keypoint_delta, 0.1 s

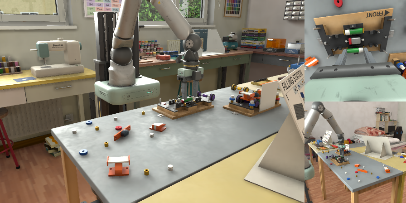R 165 300 1007, 0 100 0, 82 0 58, 52. Camera 373, 0 31 95, 100 0 0

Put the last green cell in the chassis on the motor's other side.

R500502500508500506492500494
